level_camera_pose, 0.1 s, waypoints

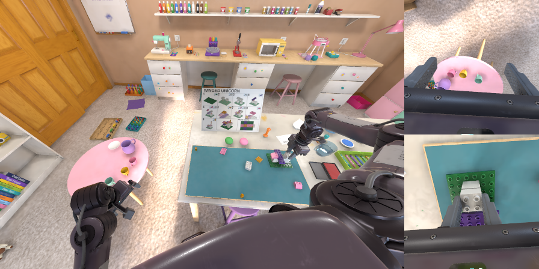R 501 654 430, 0 100 0, -4 0 -100, 30. L -303 574 167, -7 96 26, -54 18 -82, 110. Base. Head -22 48. Camera 731, 0 74 67, 100 0 0
R625663357500600500496500400030 L424644292493596526446518418110 B500500500 E500500

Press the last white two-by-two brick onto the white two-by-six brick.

R625665357500600500496500400001 L424644292493596526445518418110
